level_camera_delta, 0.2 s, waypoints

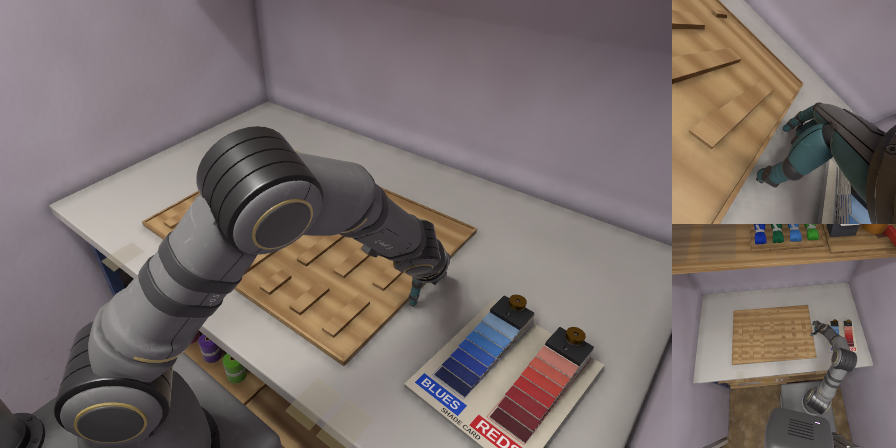R 135 634 619, -8 99 7, 66 0 75, 44, tips 13 1 104, 13 77 105, 5 37 62. Base. Camera 651, -2 62 79, 100 4 0

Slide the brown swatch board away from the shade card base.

R496504504500500500499t499501500i500500500m500500500 B500500500
